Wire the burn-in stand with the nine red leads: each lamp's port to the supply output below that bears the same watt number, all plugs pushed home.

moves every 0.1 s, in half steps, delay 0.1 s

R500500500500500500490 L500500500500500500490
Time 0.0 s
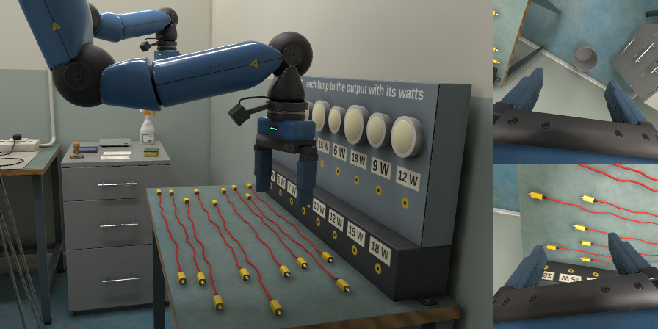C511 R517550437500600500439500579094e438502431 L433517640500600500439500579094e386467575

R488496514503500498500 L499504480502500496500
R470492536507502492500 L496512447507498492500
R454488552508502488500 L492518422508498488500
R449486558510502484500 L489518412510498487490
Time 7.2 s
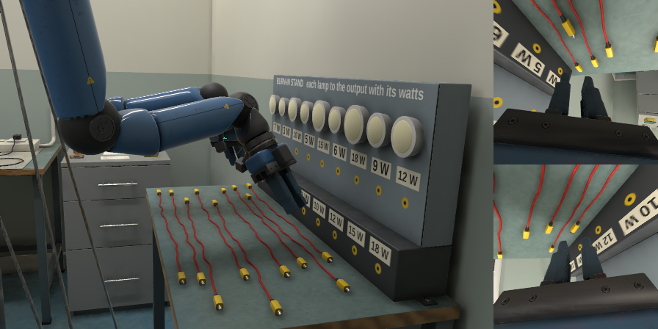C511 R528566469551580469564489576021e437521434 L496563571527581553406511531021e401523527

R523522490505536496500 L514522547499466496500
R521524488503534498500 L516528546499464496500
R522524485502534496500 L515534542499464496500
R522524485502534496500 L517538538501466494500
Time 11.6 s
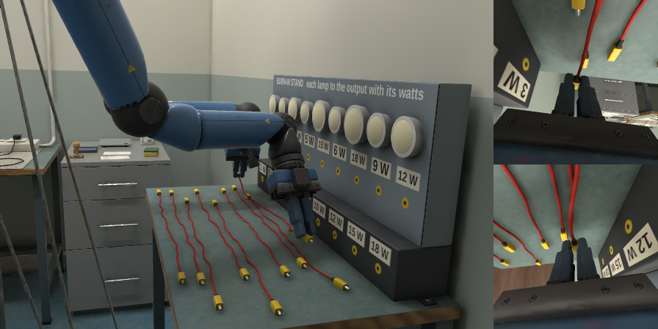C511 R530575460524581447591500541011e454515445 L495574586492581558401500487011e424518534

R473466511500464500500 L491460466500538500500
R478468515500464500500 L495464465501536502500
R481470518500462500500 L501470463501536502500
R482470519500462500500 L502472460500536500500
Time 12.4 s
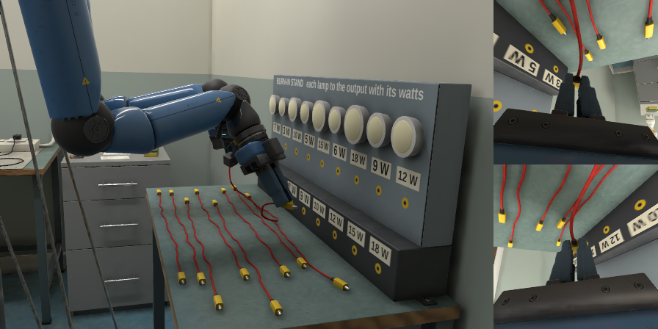C511 R521562468549581468555499584011e435522433 L494560569524581554409499542011e402522528

R491496530500464500500 L516478459500536500500
R492506529500464500500 L520480458500536500500
R494516528500464500500 L523482459500536500500
R496526527500464500500 L526482462500536500500
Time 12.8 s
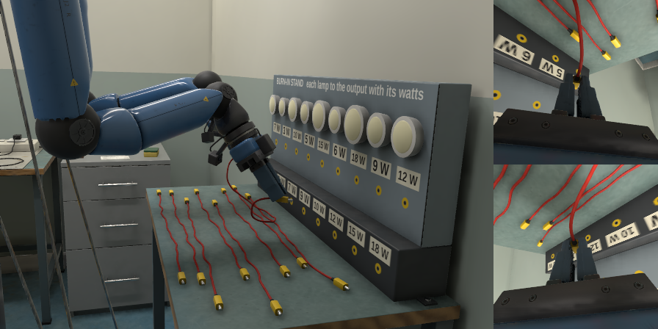C511 R519561475556581483530500595011e430522429 L498555560538581545424500565011e398523527

R503532526500464500500 L530484464500538500500
R510536525501464502500 L533486464500538500500
R518536526501462502500 L539486466499536498500
R524538524500462500500 L545488470499536498500
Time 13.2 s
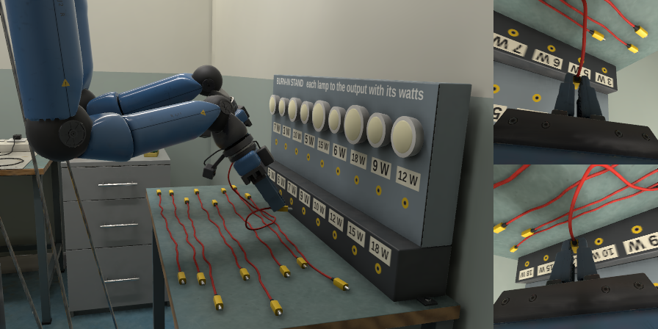C511 R520569481558581498503500600011e428523426 L505552552549581532446499584011e398523527

R530538522502464499500 L555492479500536500500
R532538521502466499500 L561494487500534500500
R524528514500474500500 L552496495500526500500
R513516507500484500500 L534498498500516500500
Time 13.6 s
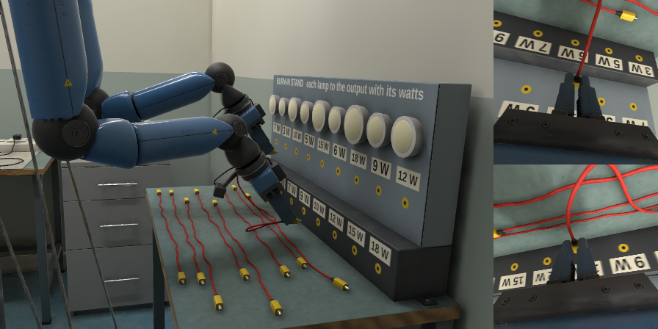C511 R526577485557581514476500597011e430522427 L517550548556581519469500595011e406522528

R505506503 L514500499
hold
L497498500
hold
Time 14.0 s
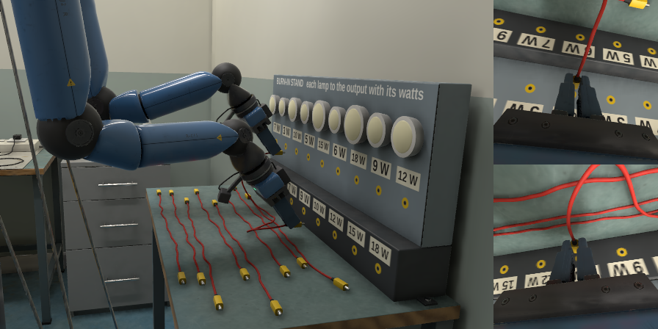C511 R527579486556581517472500596011e431522428 L520550548557581516474499596011e410522529

hold
hold
R522498508 L522498505498500501500
R541496513500498503500 L540498512498502501500
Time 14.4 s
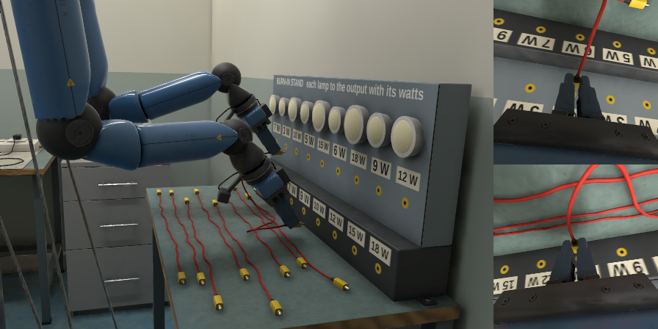C511 R528579486556581517472500596011e431522428 L521550548556581516474500596011e410522529

R541498513 L541498513
R532500508 L532500511
R523500507 L523500507
R518498506 L519496505
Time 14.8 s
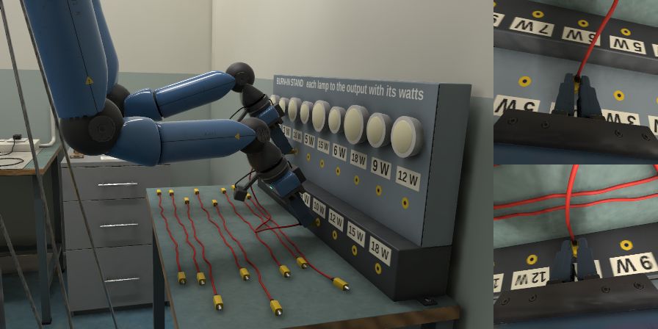C511 R536579489554582517471500596011e438521433 L529550550556582515475500597011e418520530

R521496507 L522496505
R525496509 L526496507500500497500
R525496509
hold
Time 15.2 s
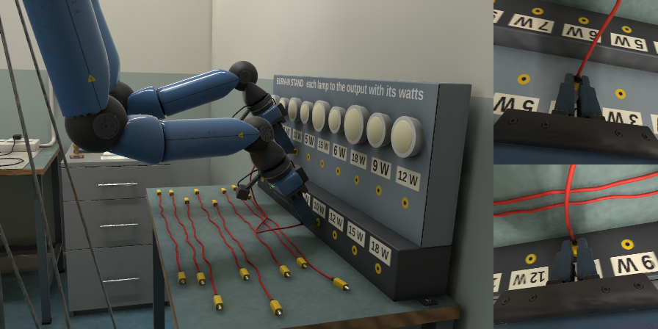C511 R537578489553583516471500596011e441520434 L530550551555582514474500597011e422519531

hold
L517500505
R514500504 L515500503
R508500504502500499500 L510500503499500498500
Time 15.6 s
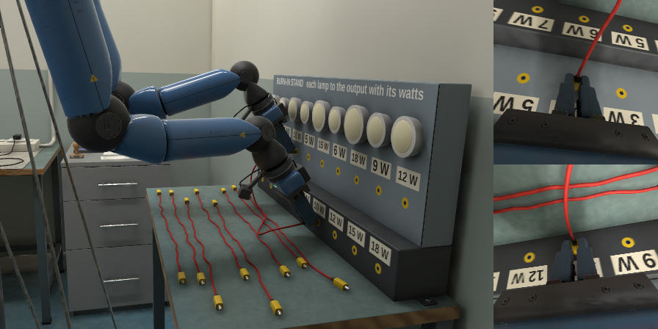C511 R538578489554583517471500596011e442520435 L530550551555582514474500597011e422519531

R504500502500500500510 L504500502498500501510
R501500502500498500500 L503500500
hold
hold
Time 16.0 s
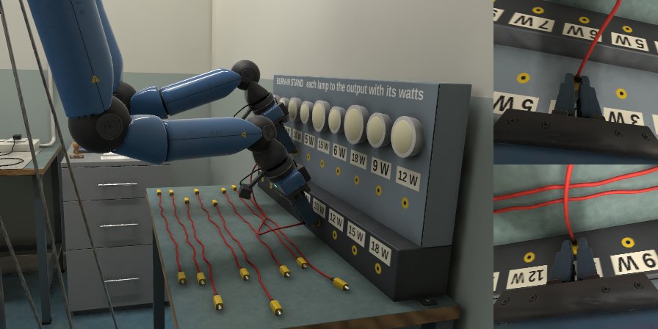C511 R538578489553583517470500596011e441520434 L531550551554583514474501597015e422519531

R501500502500500500500
R500500500
R496496498 L494496499
R481476495500506500500 L478478495500498500500
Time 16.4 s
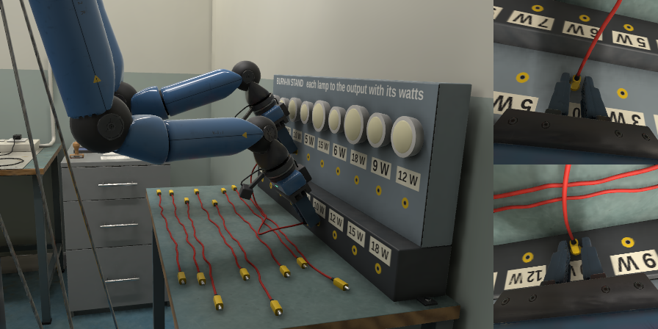C511 R538578489553583517470500596021e442520434 L531550551554583514474501597021e422519531

R464456490500512500500 L460462488500492500500
R456456486499522498500 L446464484502478499500
R456466486499532498500 L439478484502468499500
R458474490502536499500 L442490485500464500500
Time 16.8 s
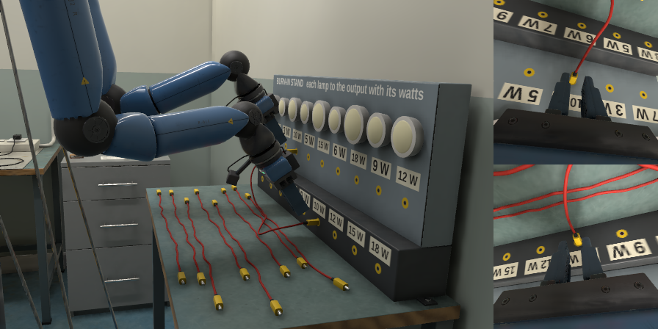C511 R530570487555583510483500599021e436522432 L522543548553582520464500593021e417520529

R464480490500538500500 L449498490500464500500
R468484489500538500500 L456506499500462500500
R472486487500538500500 L461512508500462500500
R478488482500536500500 L467516516500464500500
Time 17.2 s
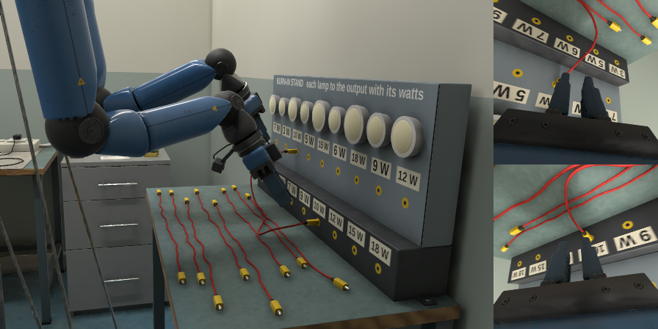C511 R522566485556583494511499599021e433522431 L511544547545582534439501579021e409522527

R484488480499536498500 L469520522500464500500
R490492477499538498500 L475526530500464500500
R497496474498538501500 L479530537501464502500
R505498471498536501500 L482532542501462502500
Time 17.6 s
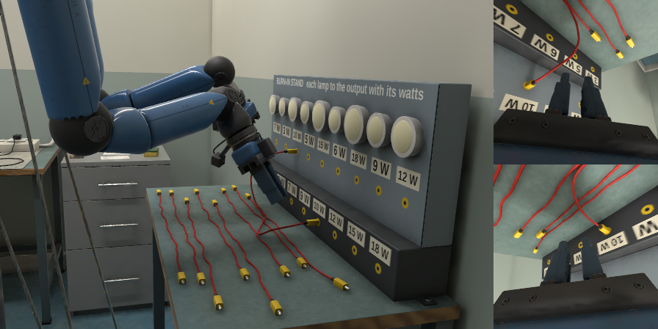C511 R519564480553582478539499592021e434522433 L504549553534582545420501560021e407522527

R511500466500536500500 L485534542502462499500
R515502465500538500500 L485534542502464499500
R515506465499538498500 L484534544500464500500
R515508465499536498500 L484534544500464500500
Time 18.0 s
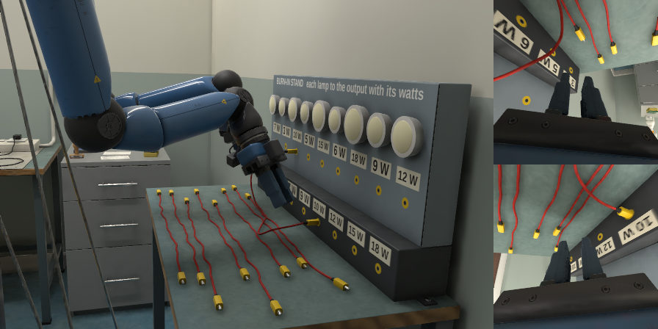C511 R522564472544582464563500577021e438521437 L501556562520582554406501535021e409522527

R514512466500536500500 L482536542500464500500
R514516469500538500500 L485536540501464502500
R511520468498538501500 L488536540501464502500
R510526471497536500500 L489540537502464499500
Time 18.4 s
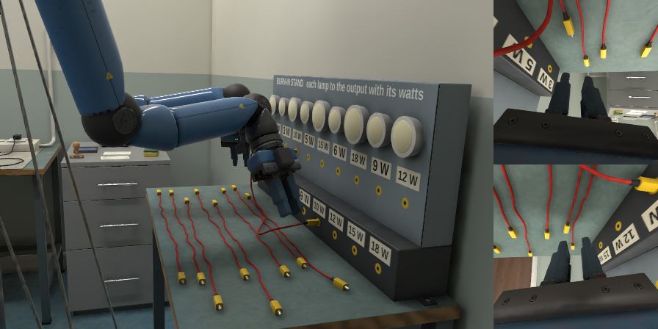C511 R525568465533582452583500556021e444519440 L497564572504582558400500507021e415521529

R509530475499536498500 L489542537502464499500
R506530475500536500500 L490542536500464500500
R504528476500534500500 L491540530500466500500
R504518486500522500500 L494524518500478500500
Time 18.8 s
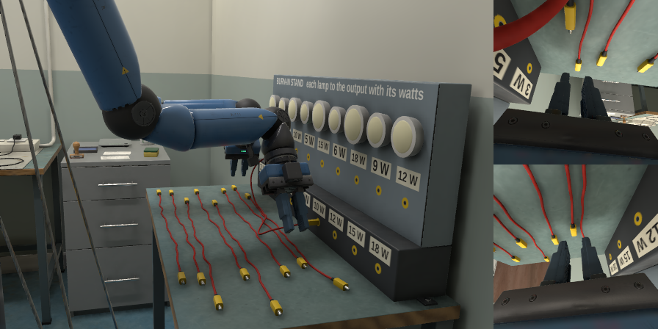C511 R527574459518581444595500531021e452516444 L495574580488581557402500479021e422519531

R502506496
hold
hold
hold
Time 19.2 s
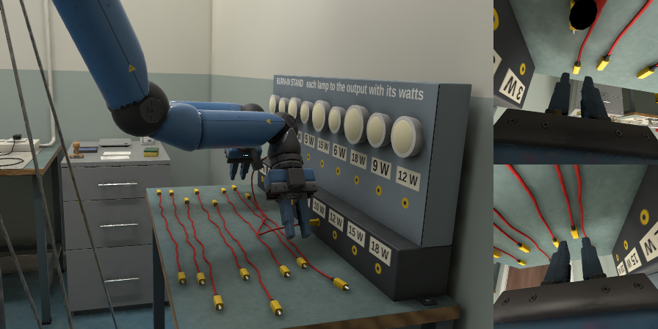C511 R527576458515581443597500525021e455515445 L494576581484581556404500473021e426517533

hold
hold
R503514490 L499514511
R504528479 L495528519
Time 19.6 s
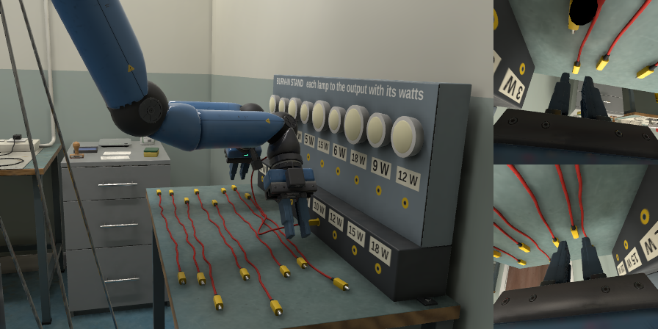C511 R527576458515581444597500525021e455515445 L494576581485581556404500473021e426517533

R503532478 L493532521501500502500
R504530482 L494530518
R503530485 L496528514
R503524490 L496526511
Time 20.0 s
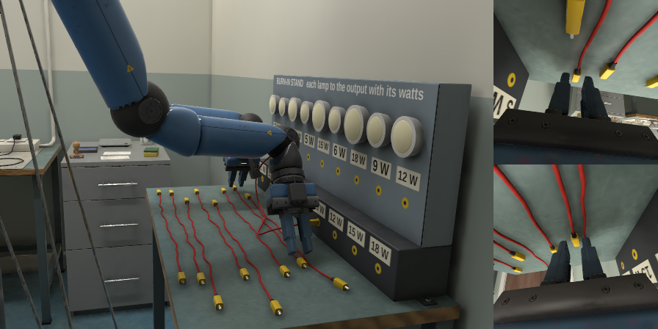C511 R528583453515581443597500525021e455515444 L493583586484581557404499473021e427517534

R502514496 L497514505
hold
hold
R500506497500498500479 L502502499500500500479
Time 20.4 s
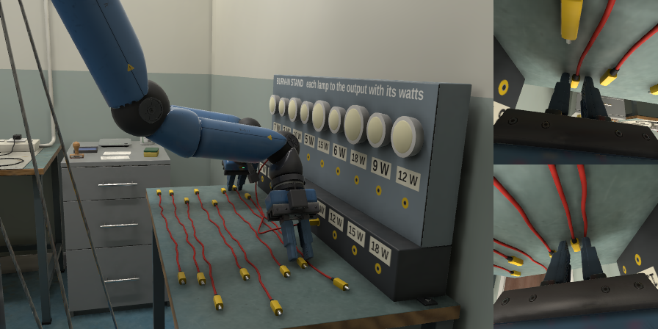C511 R528585453515581443597500525021e456515443 L492586587484581557404500473021e427517535

hold
hold
L502500499
hold
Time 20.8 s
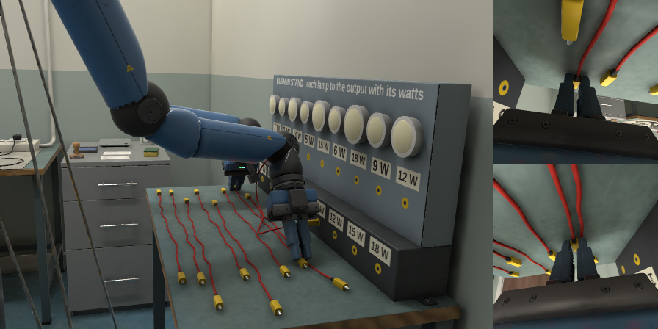C511 R529585453516581444596499526011e455515443 L493586587484581557404500473011e427517535

hold
R496502498 L502496499
R496480501 L503474498
R495458504 L503454495
R498464504 L501466494
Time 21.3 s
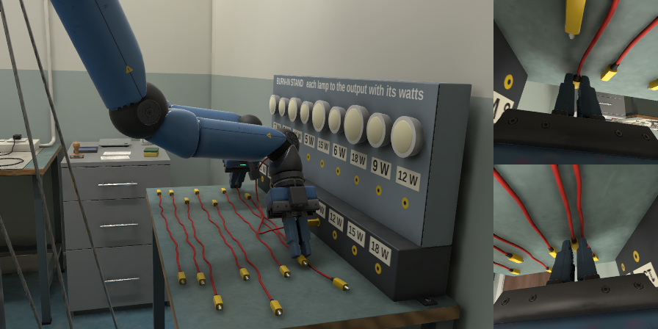C511 R528582453516581444596500526011e455515443 L493582586484581557404500474011e427517534

L496488498
hold
L501500502
hold
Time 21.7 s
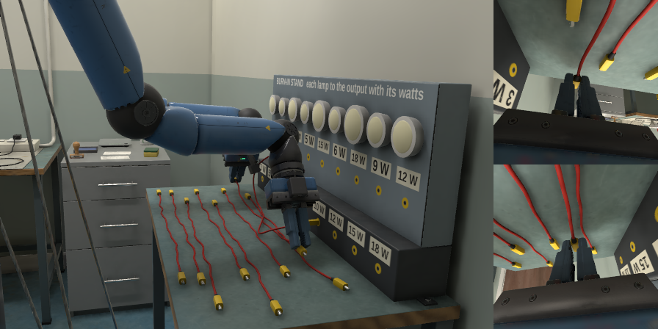C511 R528579453516581443597500526011e454516443 L493579586484581557404500473011e426517534

hold
hold
R497482510500486500500 L497480487500516500500
R498466520500470500500 L496462475500532500500
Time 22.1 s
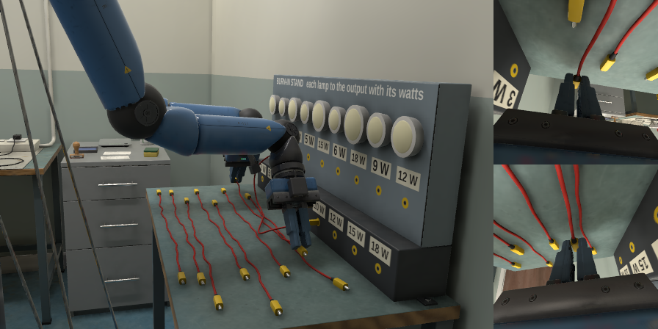C511 R528579453516581444596500527011e454516443 L493579586485581557403500475011e426517534

R496462521500464500500 L494456469500536500500
R496462521500462500500 L492456468500536500500
R496464521500462500500 L494460464500536500500
R495466522500464500500 L499464463500536500500
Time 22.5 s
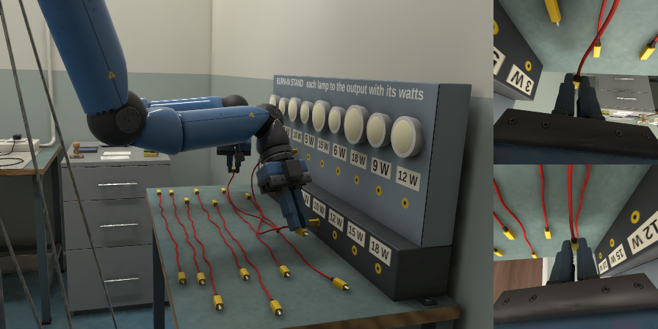C511 R528570458531581451585500553011e447518440 L492569579501581558400500502011e414521530

R493468523500464500500 L502468460500536500500
R491468525500464500500 L502470458500536500500
R486470524500464500500 L501476456500536500500
R484470525500464500500 L502480455500536500500
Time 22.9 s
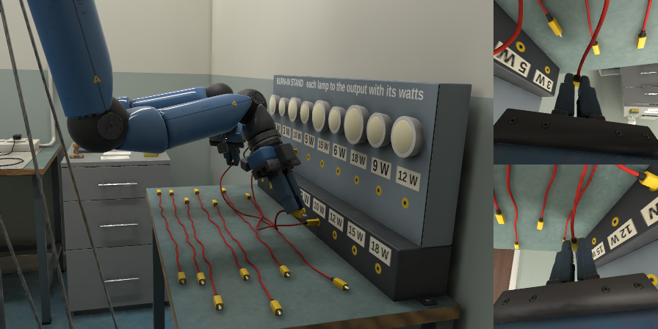C511 R526563464543581461567500574011e440521436 L492562570517581556404500530011e404522528

R487470526499464498500 L504488453500536500500
R491472527500464500500 L505496455500536500500
R495476529500464500500 L506508457500536500500
R499478531500464500500 L509518457500536500500
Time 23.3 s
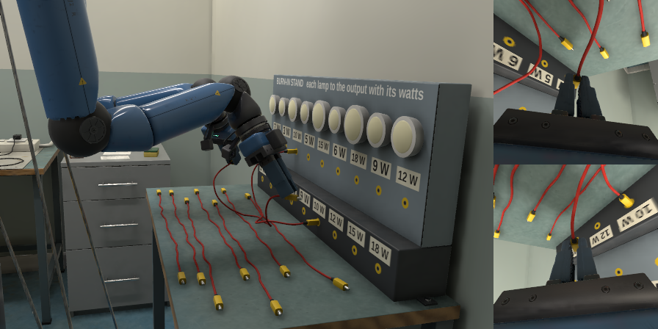C511 R523557469553581474544500590011e434522432 L493560559532581549416500555011e396523527

R503480533500462500500 L512524460499538498500
R508480532500464500500 L514530469499538498500
R515480534500464500500 L518534478500536500500
R519484536500464500500 L523538487500536500500
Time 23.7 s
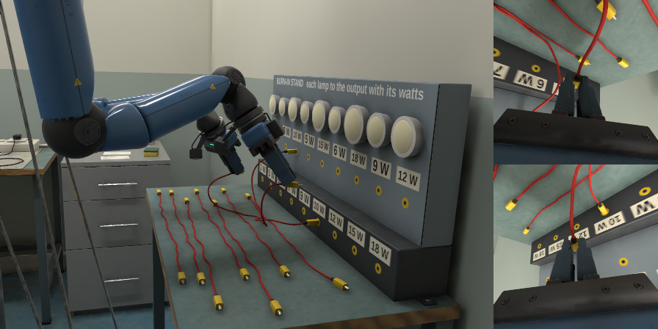C511 R524553477558581490517500599011e433522430 L496566552545581538435500576011e390523527

R526486536500464500500 L531538494500536500500
R532490534501464502500 L536538497498536501500
R540494535501462502500 L544536488500536500500
R545496531502464499500 L551530477499534498500
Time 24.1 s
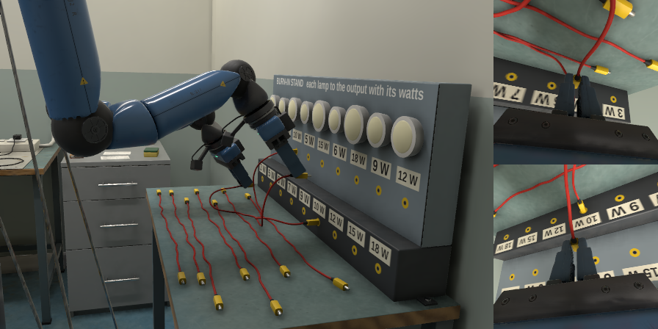C511 R530550485558581506489500599011e435522432 L503575550553581524458500591011e392523526

R537498521502474499500 L541520475500524500500
R523498513500486500500 L526508482500514500500
R509498505500494500500 L511502488
hold
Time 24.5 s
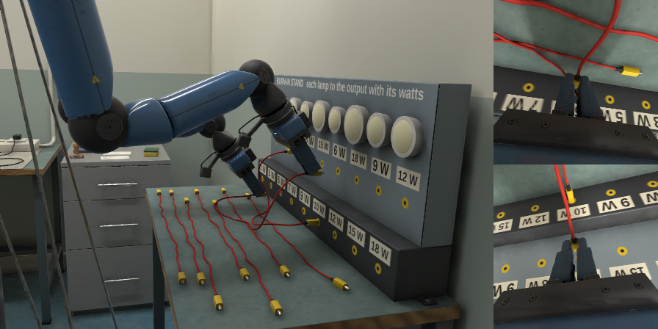C511 R538550489556581516472500596011e441521434 L511579546556581516473500596011e399523527

hold
hold
hold
hold
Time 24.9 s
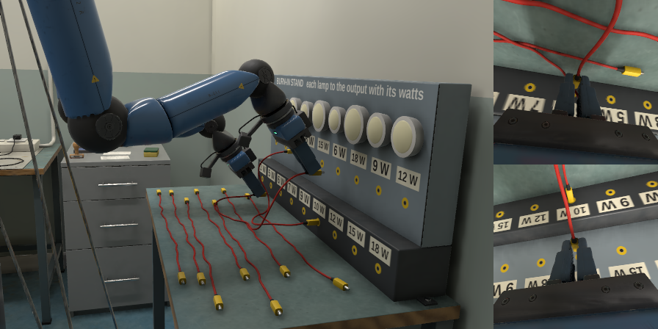C511 R537549489556581516472500596011e441521434 L511579545556581516473500596011e399523527

R521498507500498500500 L521498507
R540496512 L541496513498502501500
R540498512 L541496513
R532500508 L533500510
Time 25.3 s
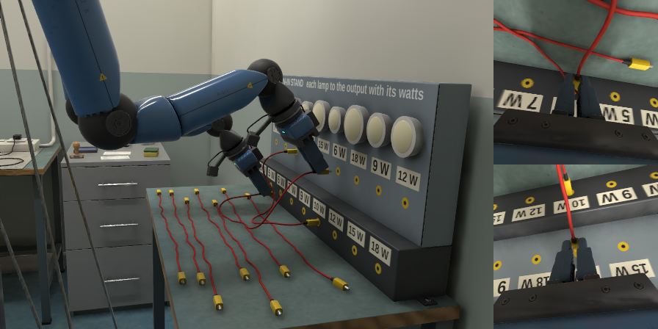C511 R543549491556581517471500596011e445519436 L517578547556581515474500597011e404522528

R523498507 L523500507
R519498505 L519496505
R522496505 L522496505
R523498507 L526496507
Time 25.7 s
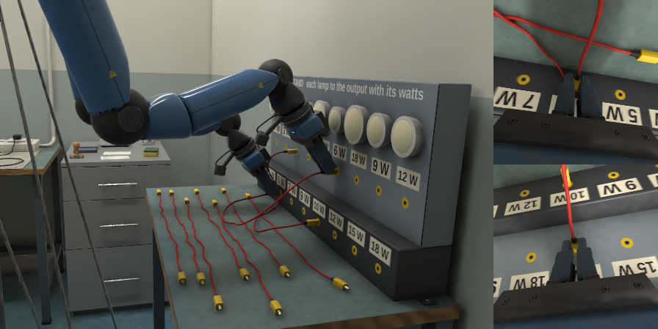C511 R546549491555582517471500596011e449518439 L520579548555582514474500597011e409522529

R523498507500500497500
hold
L519498505
hold
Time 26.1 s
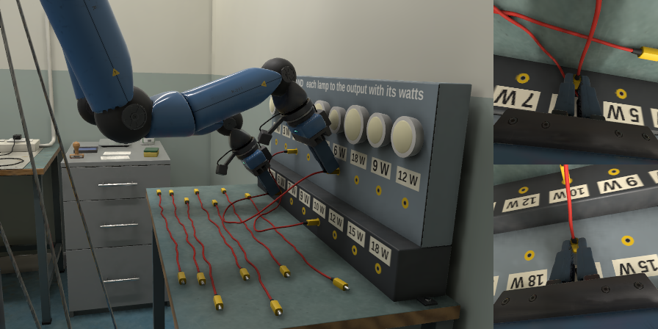C511 R547549492554582516471500596011e451517440 L521579548554583514474501597011e411521529

hold
L522498505
L523498507
L526498507
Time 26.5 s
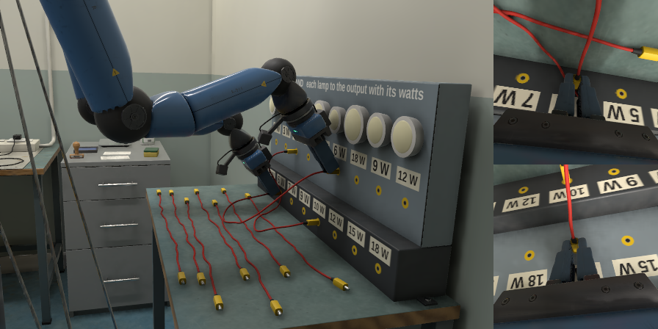C511 R547549492555582516471500596011e451517440 L521579548554583514474500597011e411521529

hold
hold
R510500503502500499500 L514498504500500497500
R503500500500498500510 L504498502500500500510
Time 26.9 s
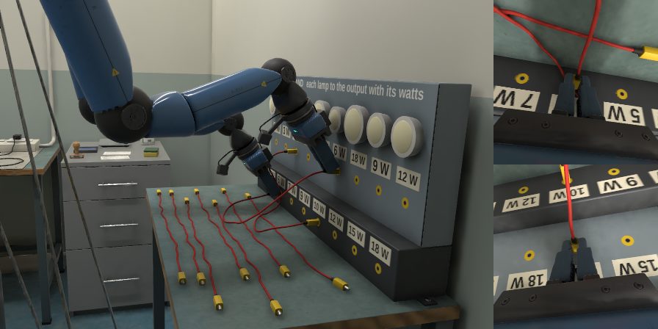C511 R547549492555582516471500596011e451517440 L521579548554583514474501597011e412521529

R500500500 L503500500
L503500500
hold
R497496500500502500500 L497496500
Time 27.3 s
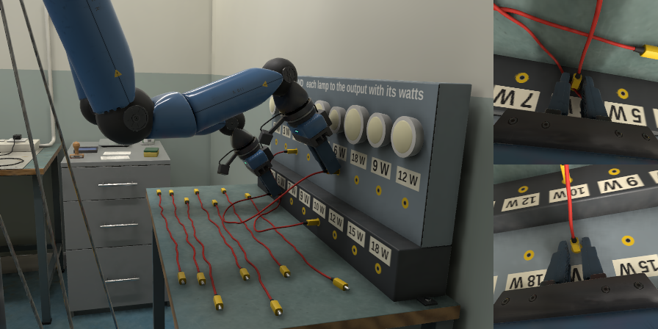C511 R548549492554582517470500596021e450517440 L522579549554583514474501597021e412521529

R483480495500504500500 L482476496
R467464490500506500500 L465454492
R452468487500516500500 L453444486
R445480485500526500500 L446444484
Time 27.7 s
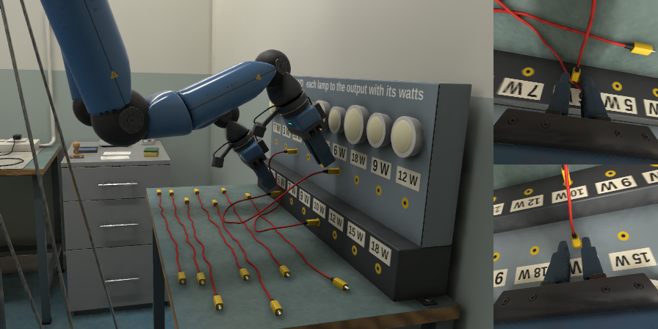C511 R543544491555582514475500597021e448518439 L517572547554583514474501597021e407522528

R448488485499532498500 L441442483500496500500
R452496485499532498500 L438444483500490500500
R459502484500532500500 L445456485500478500500
R462506481500532500500 L455470492500468500500
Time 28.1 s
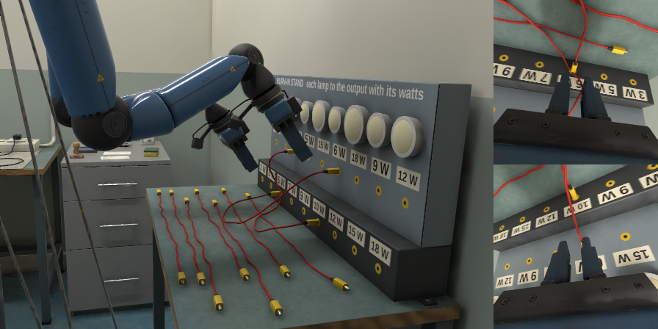C511 R531542487557582501498500600021e441520437 L504560544553583517469501595021e395523527

R465508479500532500500 L468484502500464500500
R470514475500532500500 L477496513500464500500
R476518473500532500500 L483504521500464500500
R479520471500532500500 L484508525500464500500
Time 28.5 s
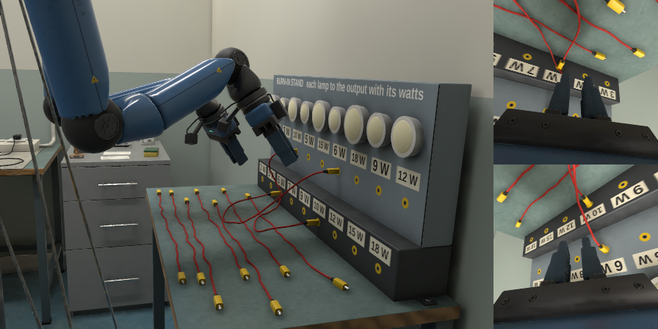C511 R524545482556582487522500598021e438521436 L497557545547583531445501583021e391523527

R483524465500534500500 L486510527502464499500
R486528463498534501500 L485512530503464500500
R489528463498532501500 L486512531501464502500
R490528462500532500500 L488512530500464500500
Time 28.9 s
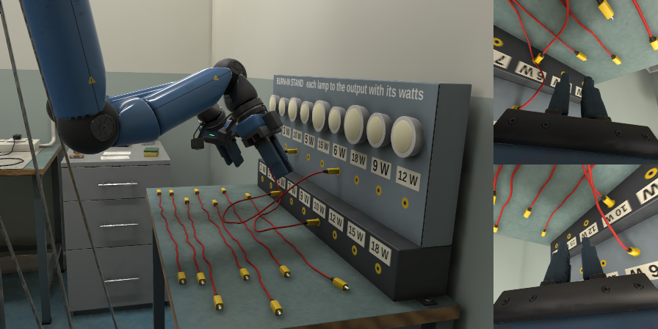C511 R521550475551582473546500589021e436521435 L494560551537582543424500565021e392523527

R490530462500532500500 L488512530502464499500
R489530463499532498500 L486514531502464499500
R489530463499532498500 L489514532500464500500
R491530463500532500500 L488516530500464500500
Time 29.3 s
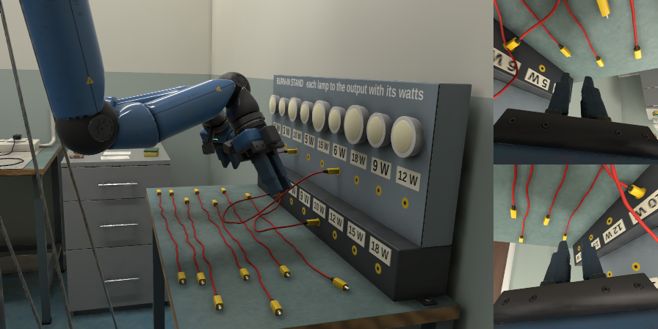C511 R519557466544581461566500575021e436521434 L491563558524582552409501542021e397523527

R494530464500532500500 L490518529501464502500
R494530464500532500500 L490520529501464502500
R495532465500532500500 L491520527502464499500
R497534467500532500500 L491524525502464499500
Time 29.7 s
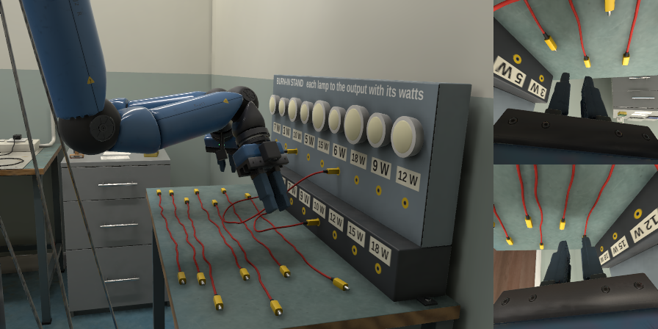C511 R517564458533581452583500556021e437521434 L489567565509582557401500515021e403522527

R501534469500532500500 L492526522500464500500
R504536469500532500500 L493526521500464500500
R506538469500532500500 L495528522501464502500
R506534472500528500500 L496526521501466502500
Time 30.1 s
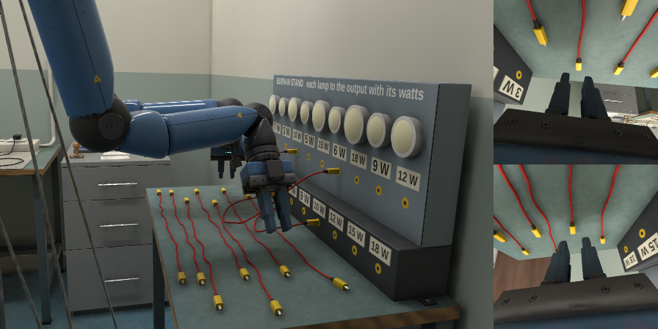C511 R518572451520581445594500534021e441520435 L487573570493581558401500487021e411521528

R506520485500516500500 L496516511500480500500
R502506496500506500500
L497498500
L497498500500500500500
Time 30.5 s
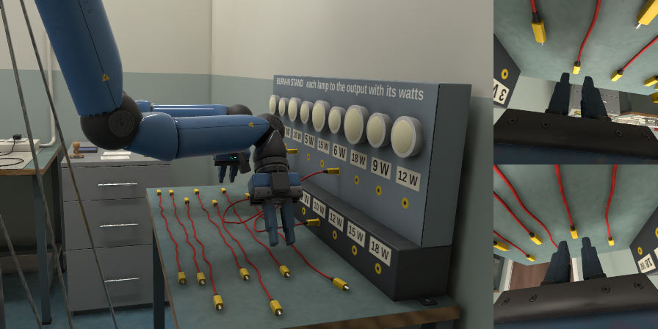C511 R519576448514581443597500523021e445519437 L487576572485581557403500475021e416520529

hold
R500500500
R501508494 L501508504
R503522485500498500500 L498520514
